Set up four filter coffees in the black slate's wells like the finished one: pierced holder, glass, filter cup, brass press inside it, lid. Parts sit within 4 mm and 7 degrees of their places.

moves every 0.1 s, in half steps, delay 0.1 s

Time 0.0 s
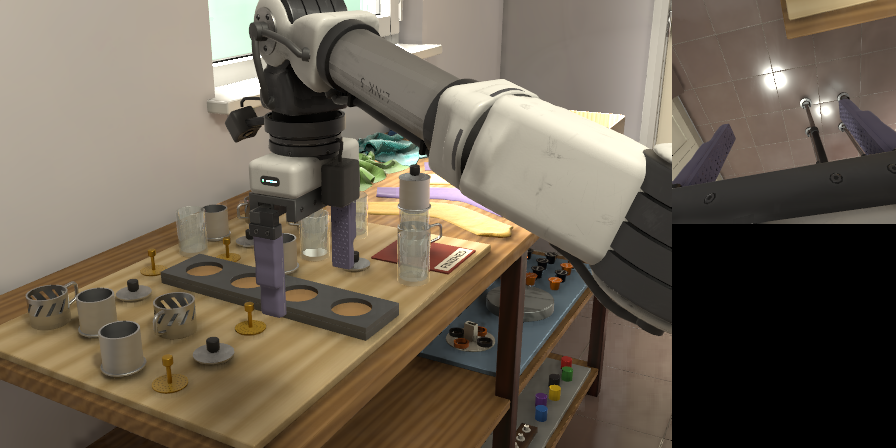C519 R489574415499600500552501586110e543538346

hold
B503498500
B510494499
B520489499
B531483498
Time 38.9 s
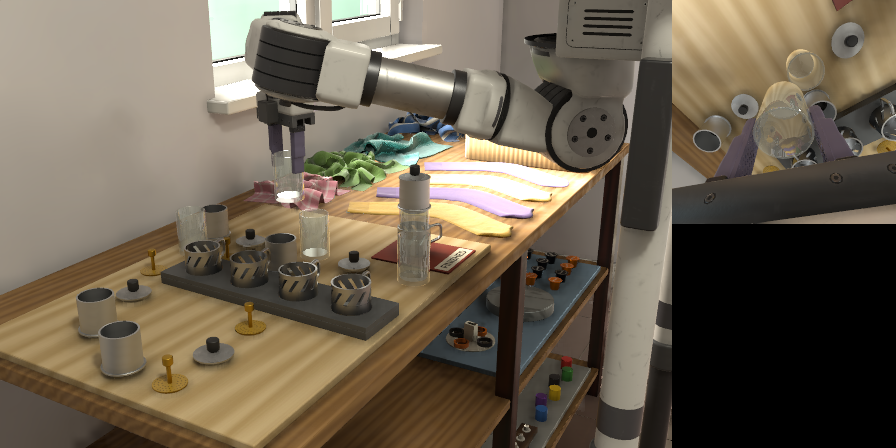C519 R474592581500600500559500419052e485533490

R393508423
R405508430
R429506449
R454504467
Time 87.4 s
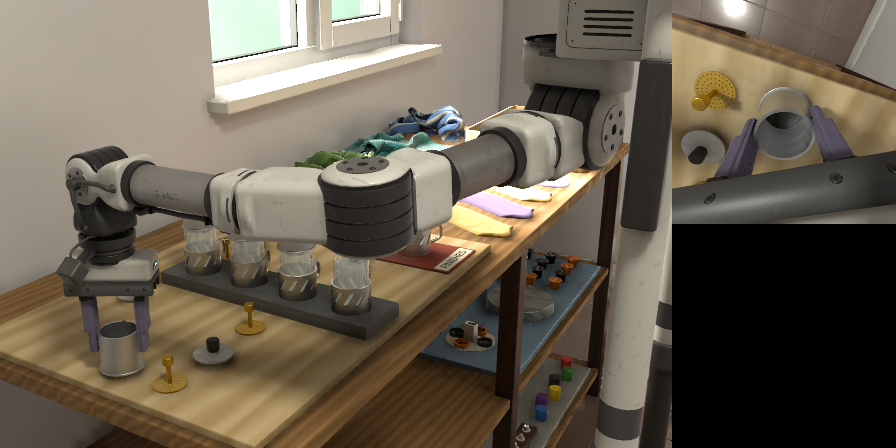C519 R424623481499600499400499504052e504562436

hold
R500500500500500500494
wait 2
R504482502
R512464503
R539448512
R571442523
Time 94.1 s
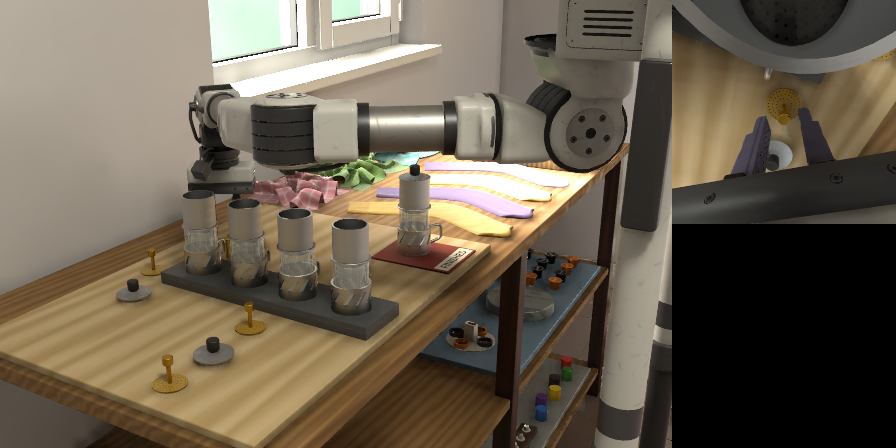C519 R448621578499600499400499503031e482555494

R500504500
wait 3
R500500500500500500496
hold
hold
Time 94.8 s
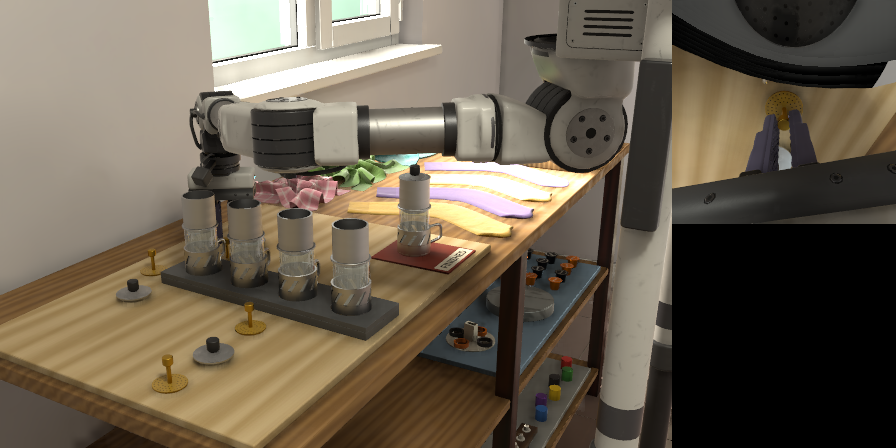C519 R448623578499600499400499504013e482556494

R500486500
R500466500
R500434500
R499408497
R498388490e503450495
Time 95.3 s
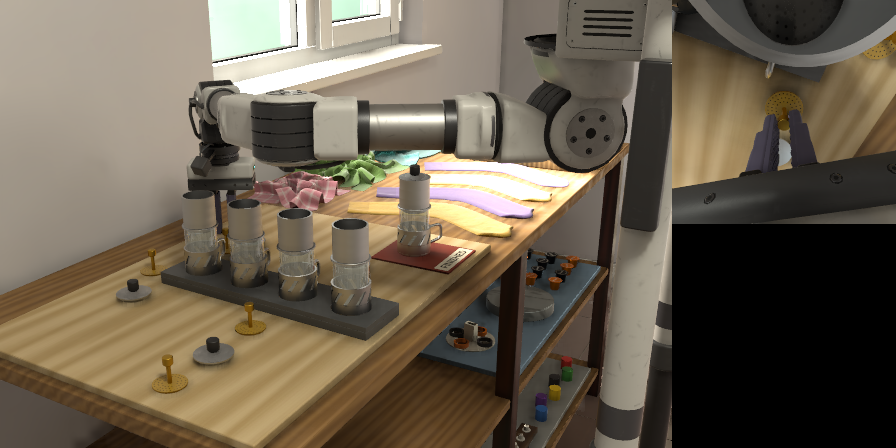C519 R448616578499600500400499504013e482553494

R495378482e504444491
R491376472e508446479
R487384458e509446471
R484412441
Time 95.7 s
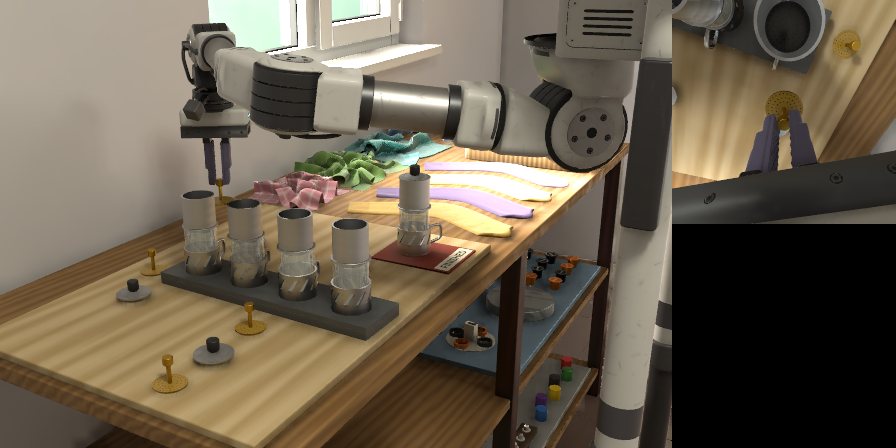C519 R447592574499600500400499503013e483541491

R478440425
R475470413
R477486409
R481494427
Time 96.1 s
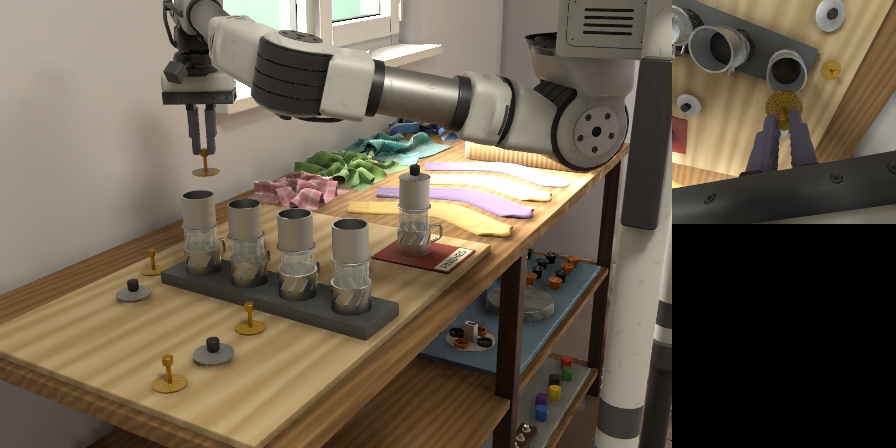C519 R443578560499600500400499503013e485535481

R487496452
R493500477
hold
hold
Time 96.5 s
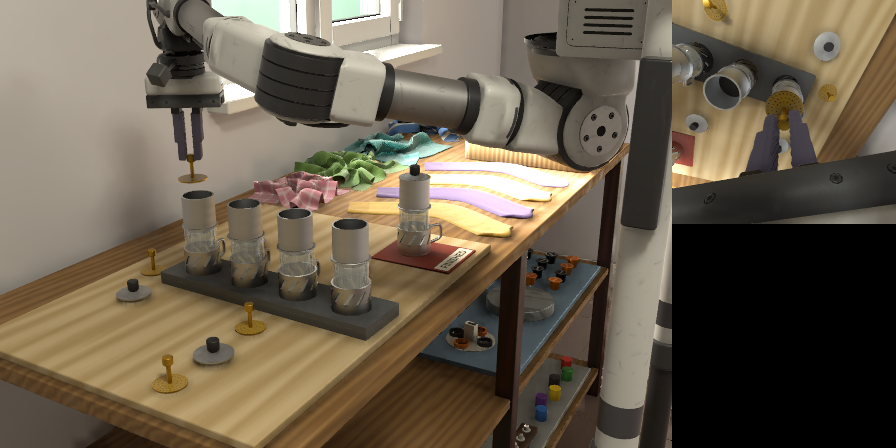C519 R440577548499600500400499503013e487535472

hold
hold
R501506516
R501516531
R502528534
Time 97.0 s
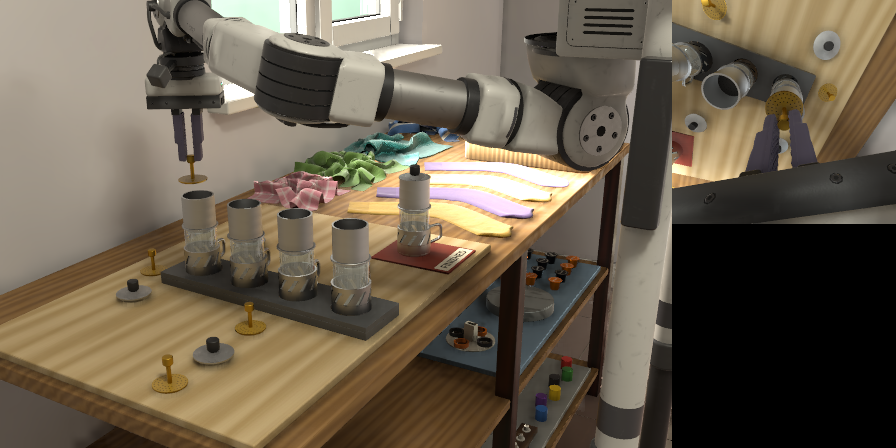C519 R441578550499600500400499503013e487535473

R501534525
R503534512
R503532504
R500542500
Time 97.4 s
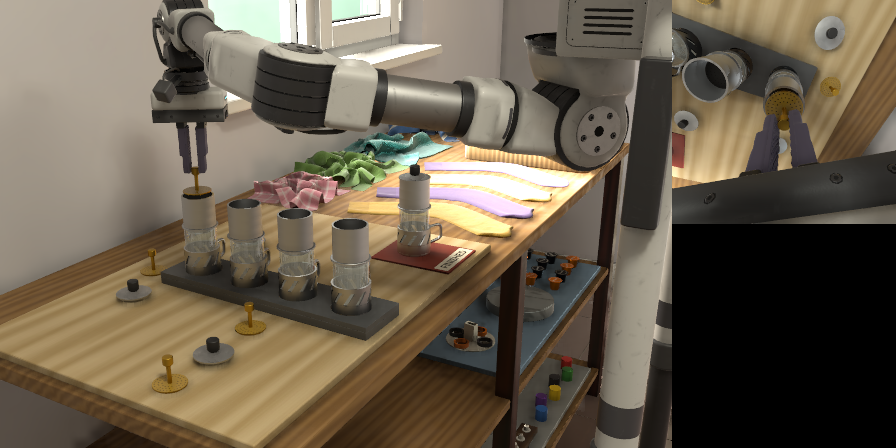C519 R441585555499600499400499503013e485538477

R498554499
R500554500
R500542500500500500510
R500526500500500500504
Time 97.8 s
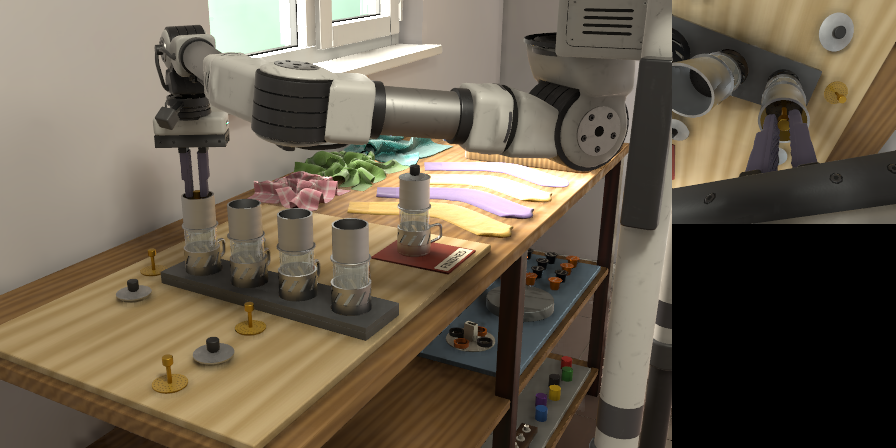C519 R441595555499600499400499503013e485543476

hold
R500502500
hold
hold
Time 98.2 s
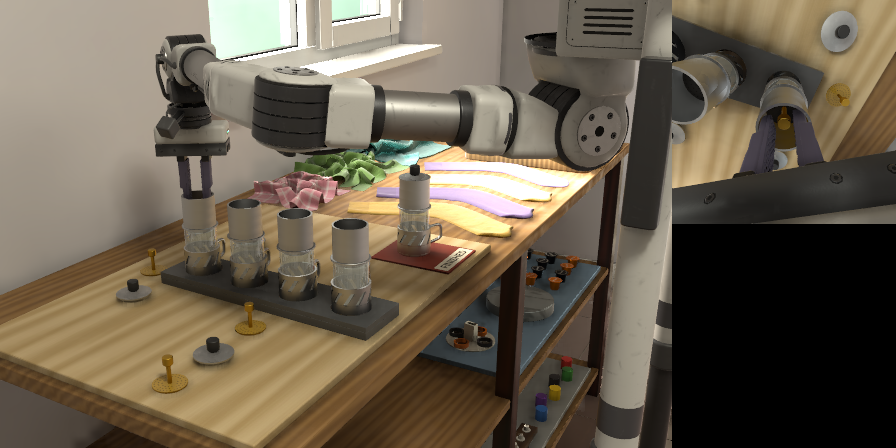C519 R441597555499600499400499503017e485544476

hold
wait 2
R500484500
R497466501500500500515
R486450507
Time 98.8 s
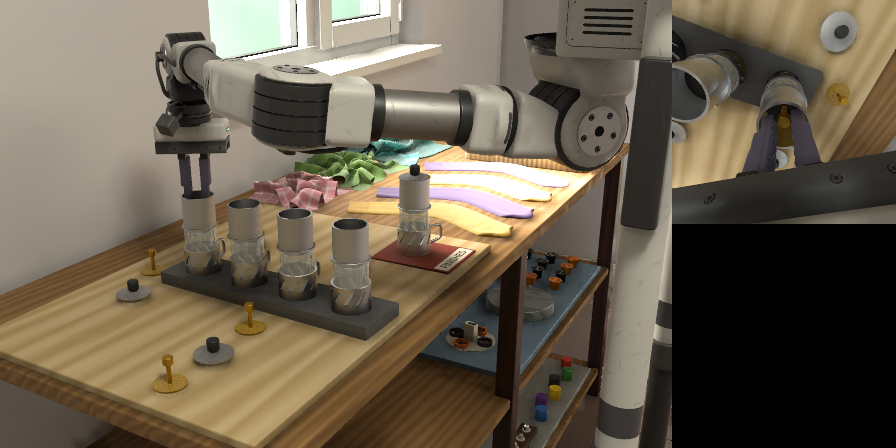C519 R441595555499600499400499503017e485544476

R471450515502502501500
R441470532502508501500
R416500542500514500500
R412542545500518500500
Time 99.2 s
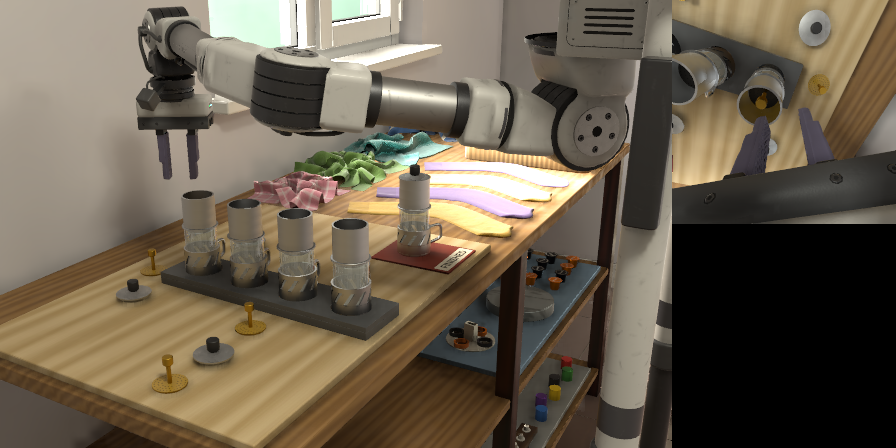C519 R432587559499600500400499507032e484540482

R424574539499520502500
R448596526501518503500
R469600514501516503500
R486582507499512502500
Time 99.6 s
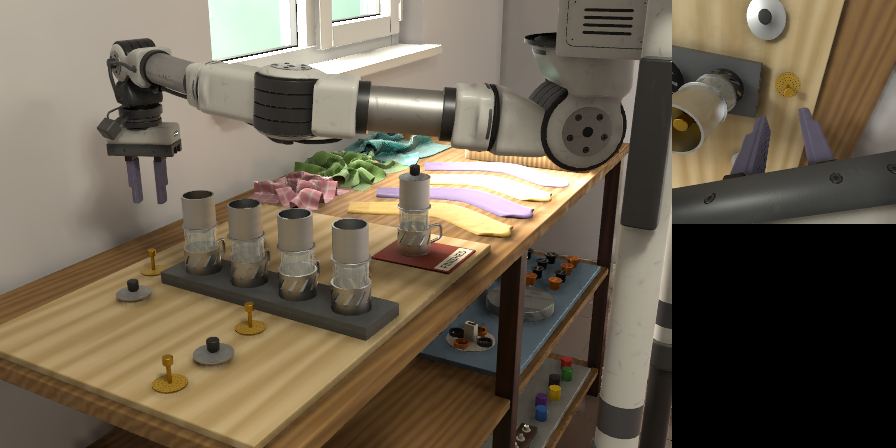C519 R419603566500600500402500520032e483547500

R495556502
R499528502
hold
hold
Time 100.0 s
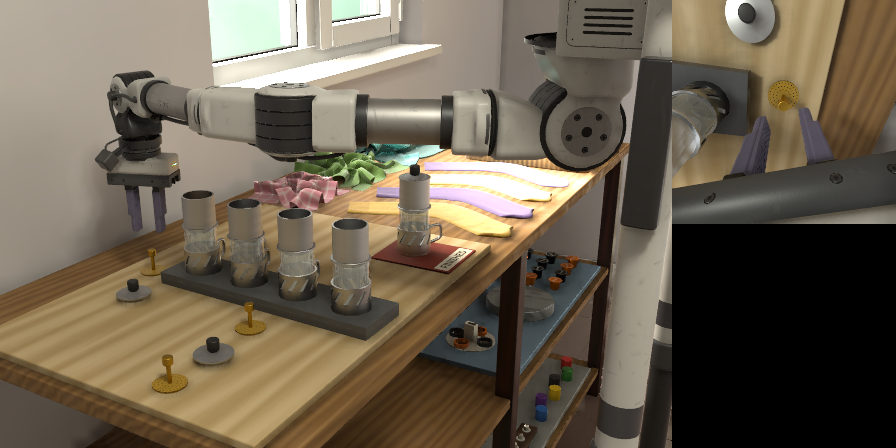C519 R418613566499600499403499524032e483553502

hold
R499518497
R499540497
R501552498
R500548500500500500478
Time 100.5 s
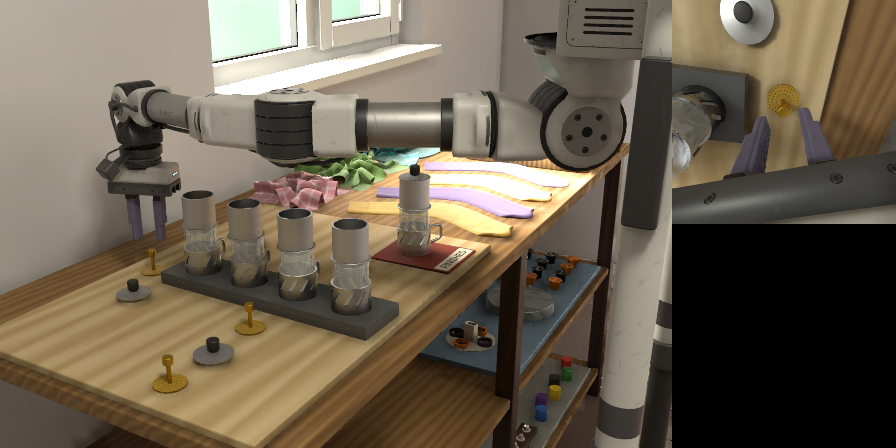C519 R417618566499600499403499524032e483555502

R500530500
R500514500
hold
hold
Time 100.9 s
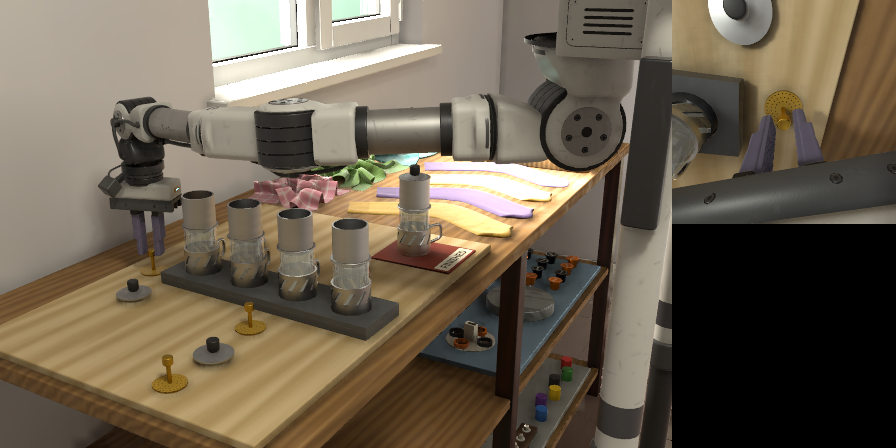C519 R417623566499600499403499524014e483558502

R500500500500500500495
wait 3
R500482500
R500462500
R503430499
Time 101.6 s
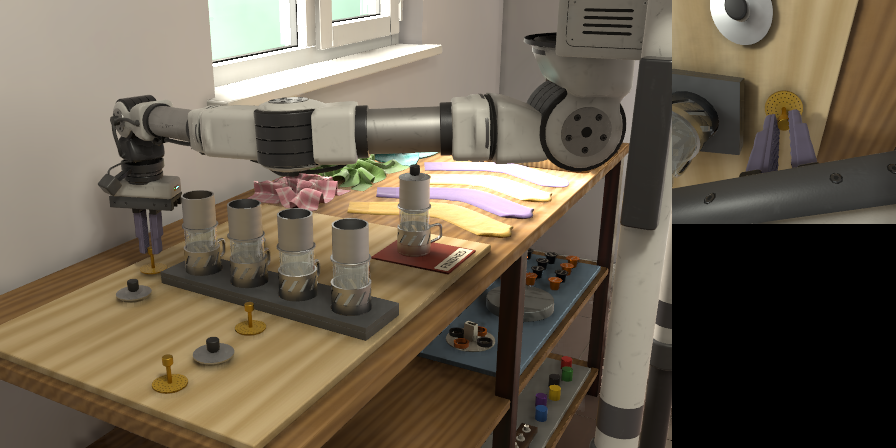C519 R417621566499600500403499524012e483558502

R506406496
R511382490
R519374483
R534374474
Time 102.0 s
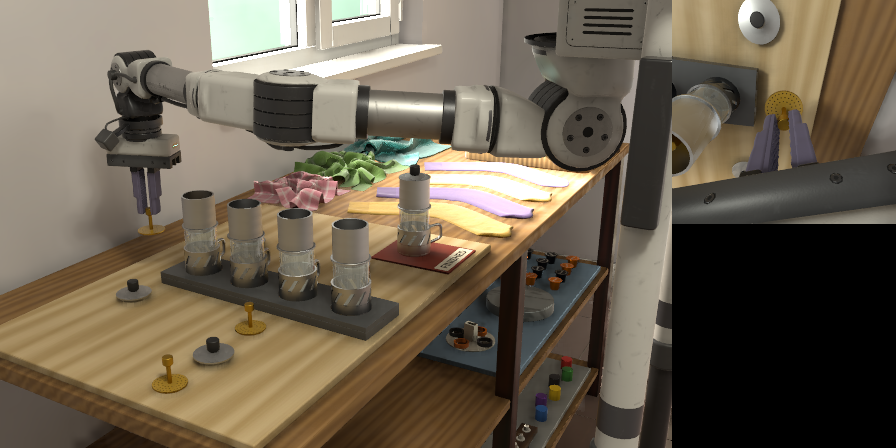C519 R419601565498600500403499524012e483549500

R551386462
R570410447
R586438435e515474394
R600470425
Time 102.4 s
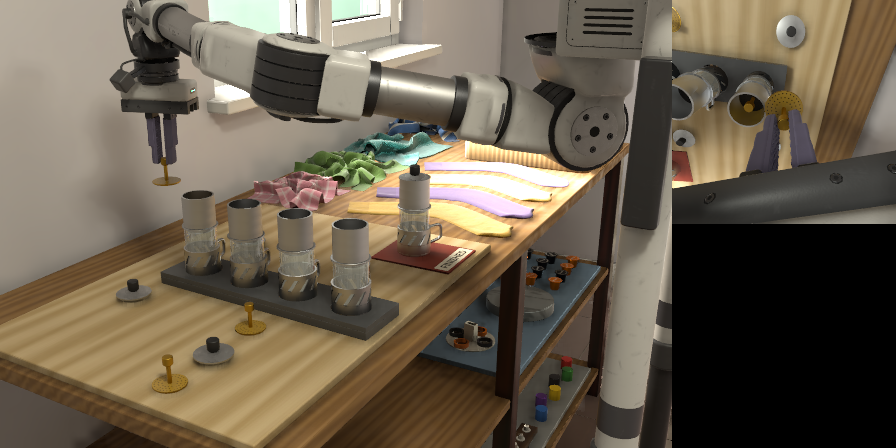C519 R431579556498600500403498524012e484536487

R604492421499500497500
R601502422
R590506432
R568506450
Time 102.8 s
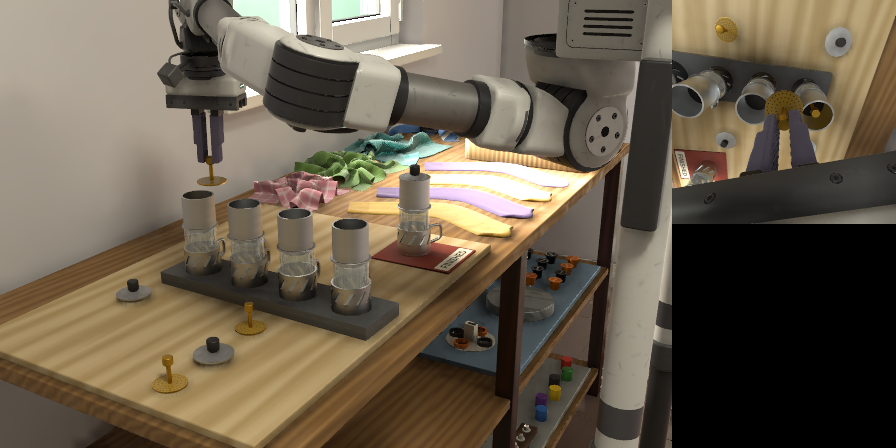C519 R451577541498600500403498524012e490535463

R544504468
R523502484
hold
hold
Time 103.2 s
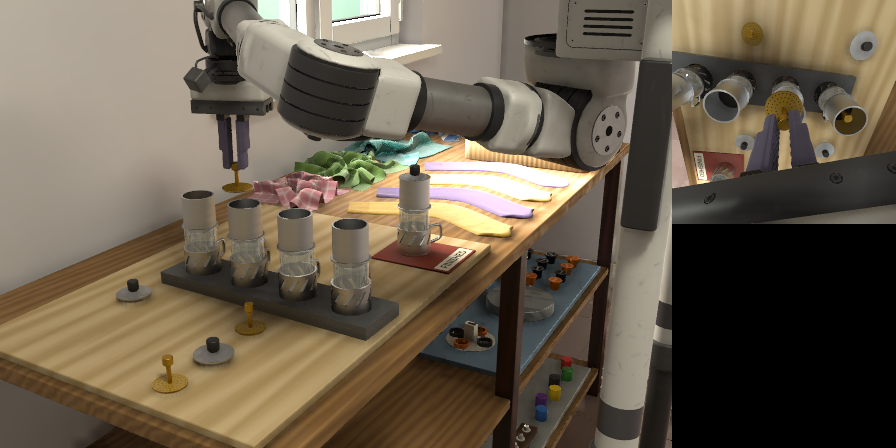C519 R459577535498600500403499524012e495535453

hold
hold
R502508514
R506516529
R507528532
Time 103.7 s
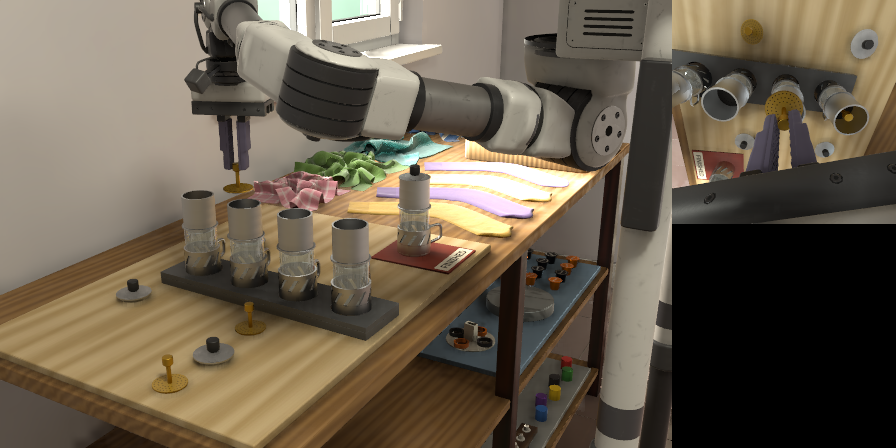C519 R460578537499600500403499524012e494535453

R507536528
R504536515
R502532505
R500542500
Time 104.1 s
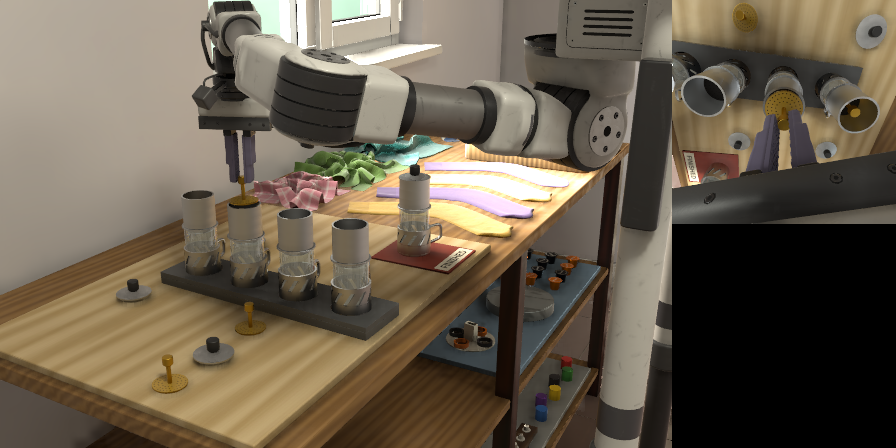C519 R461585541499600500403499524012e492538457

R500554500
R500554500
R500542500501500498510
R500524500501500498505
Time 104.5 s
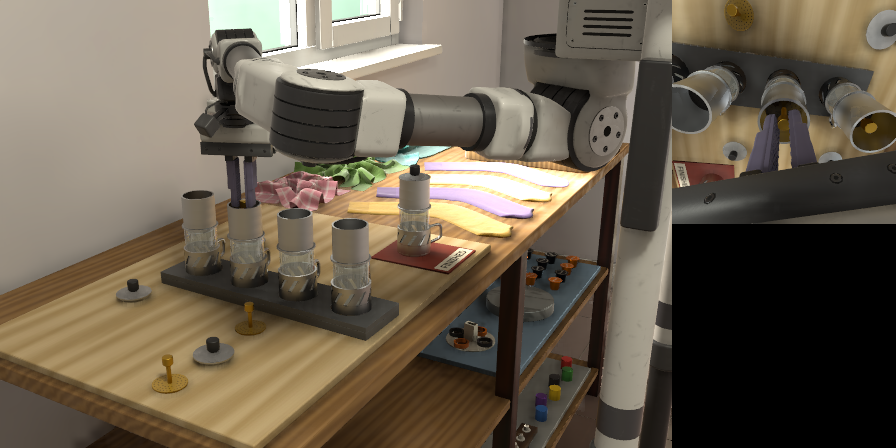C519 R461595542499600500403499524012e492542456

R500510500
hold
hold
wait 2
R500482500
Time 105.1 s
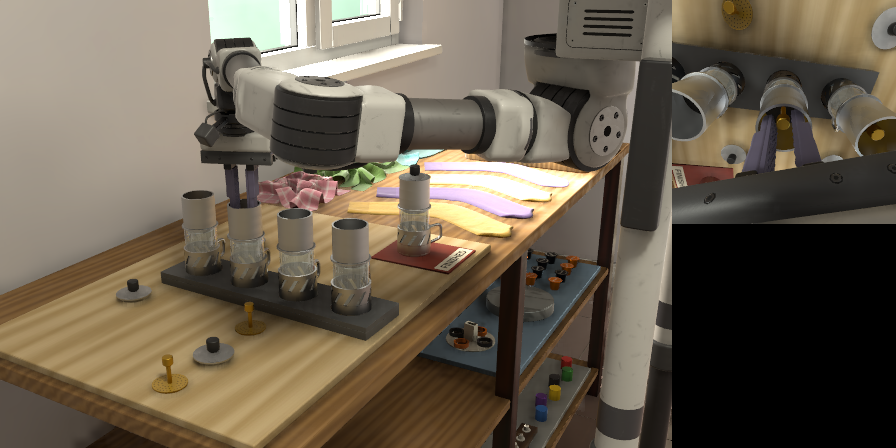C519 R461598541500600500403500524017e491544456

R501466498499502502514
R501454483
R504458464500510500500
R504482431501534498500
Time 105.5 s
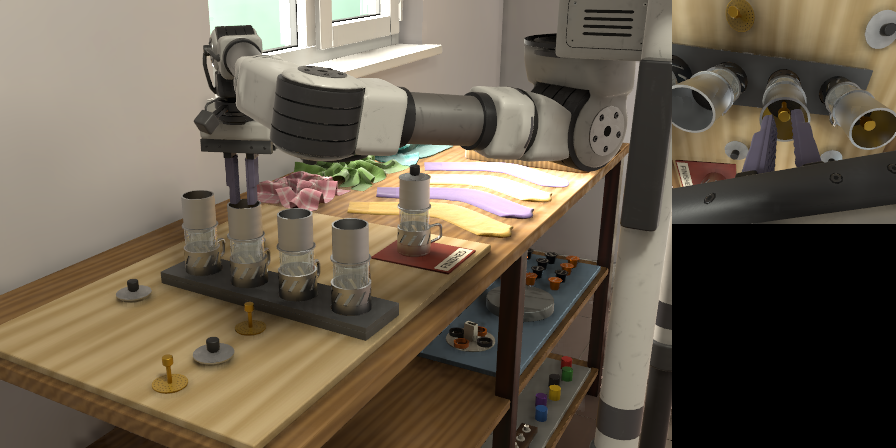C519 R461592540499600500403499525020e492541455

R508512404501560498500
R508542389502582501500
R510560394502594501500
R509580416500592500500
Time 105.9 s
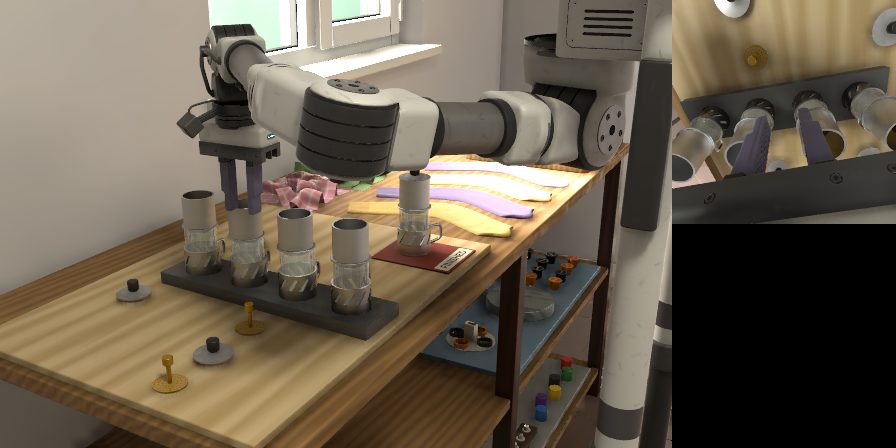C519 R462593523499600501419499559031e501545440

R506588441500578500500
R502576468500552500500
R501552485500528500500
R501526498
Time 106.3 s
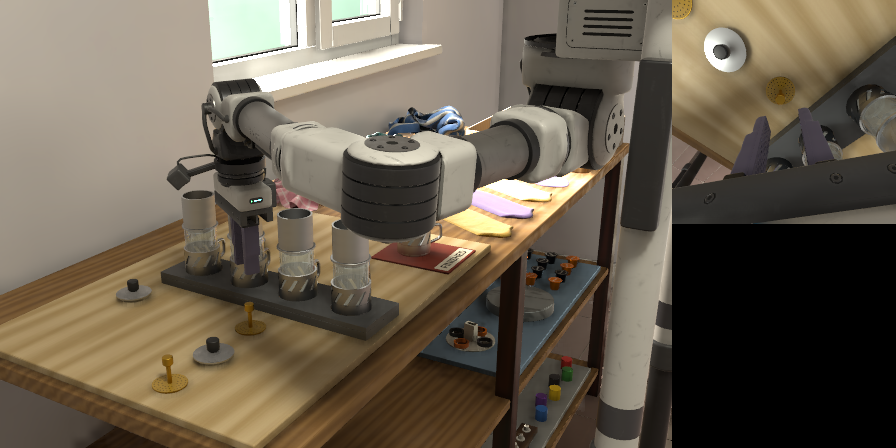C519 R464609509499600502461498592031e509556430

R500510500498504499500
hold
hold
R498518499499498502500
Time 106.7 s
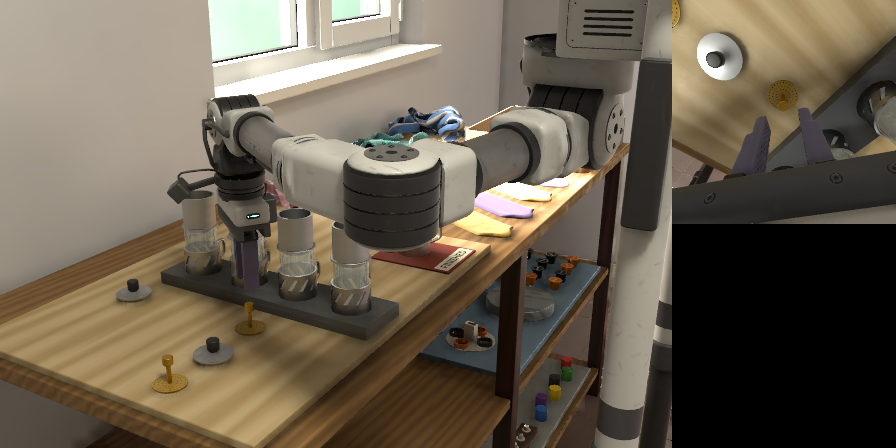C519 R464613509500600501466499594031e509557430

R498538499
R500548500499500502500
R500544500499500502478
R500530500
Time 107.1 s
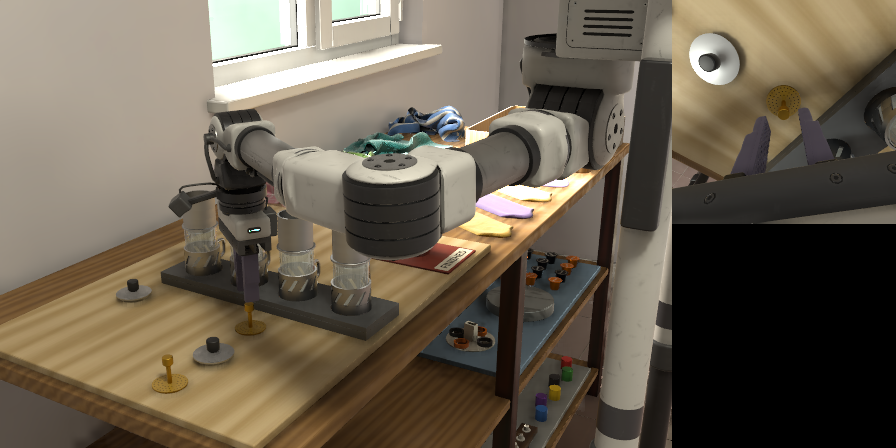C519 R464619509499600500466499594031e510560430

R500514500
hold
hold
hold
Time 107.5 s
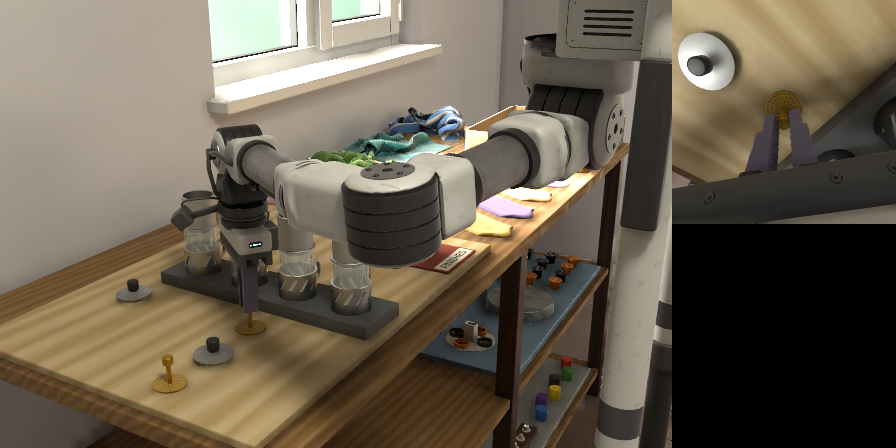C519 R464623509499600500465500594013e510562430

hold
R500500500500500500496
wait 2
R500484500e500500500
R500464500
R500436500
R504410502
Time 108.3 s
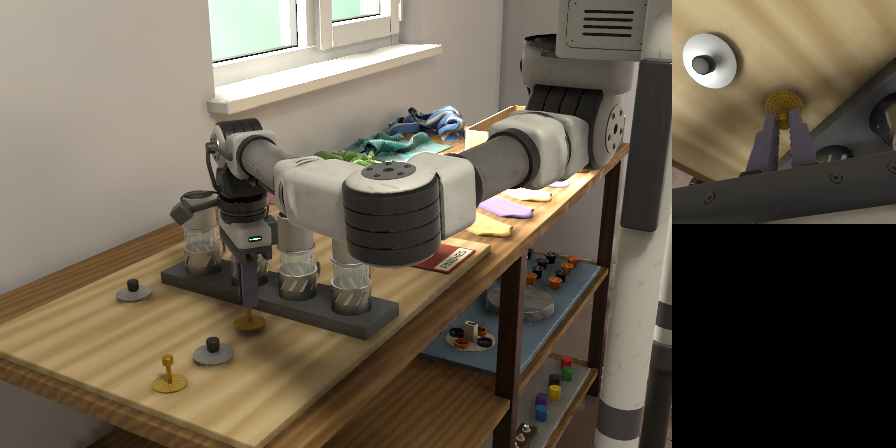C519 R464620509498600500465499594013e510561430

R506388507
R510378516
R517380526
R526392539e490414526
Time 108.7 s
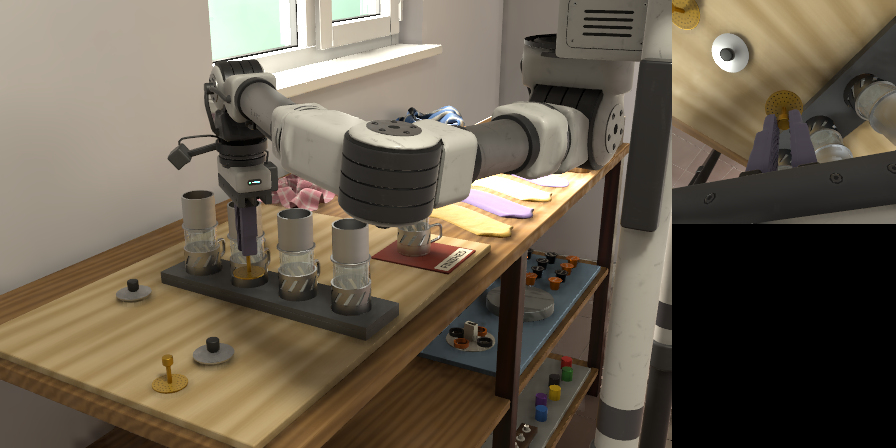C519 R465598510498600500465499594013e509550431

R537416553e486420535
R542442562e481440540
R535466552
R525480536
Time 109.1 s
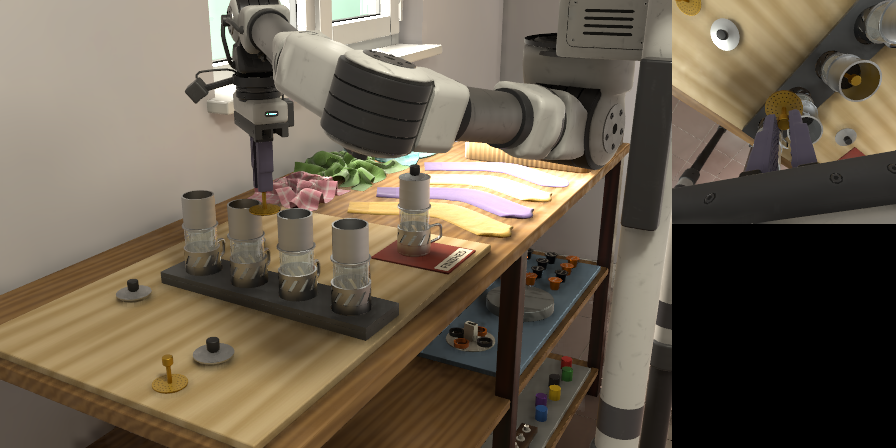C519 R471580520498600500465499594013e506535437

R514490518
R504496506
hold
hold
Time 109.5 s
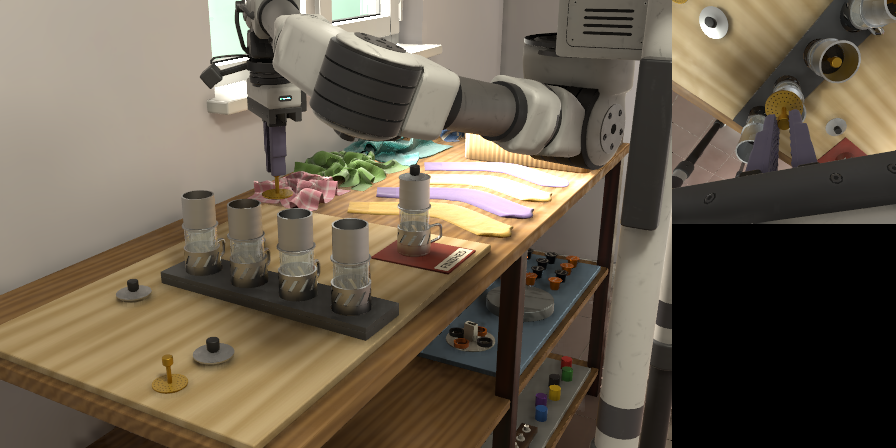C519 R475577525498600500465499594013e504532440

R515508505
R529518509
R531528510
R523534508
